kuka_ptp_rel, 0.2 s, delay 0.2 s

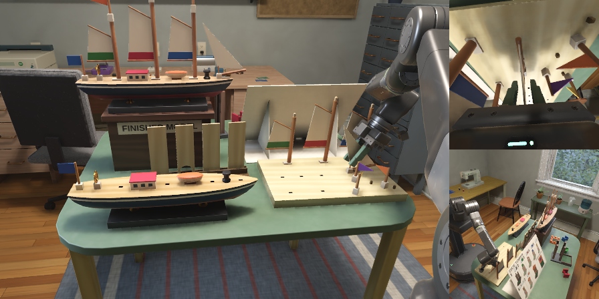R joints 26 77 34 28 83 62, 670 -259 72, 4 50 -87, -100 9 1, 26. Torso joints 511. Base. Camera -97 303 524, 88 -18 -44, -19 -98 2

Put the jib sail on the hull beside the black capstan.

PTP_REL {A1 0.06, A2 0.13, A3 -0.03, A4 0.08, A5 -0.04, A6 -0.13}
GRIP(0.0)
